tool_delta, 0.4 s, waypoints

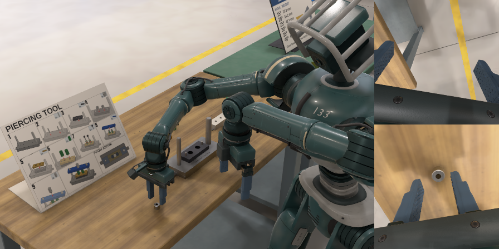R -97 1007 1247, -1 100 0, -78 -1 62, 38. L 117 753 1000, 0 100 0, 37 0 -93, 110. Base. Camera 1052, 0 51 86, 100 0 0

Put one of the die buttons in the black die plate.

R499503523500500500500
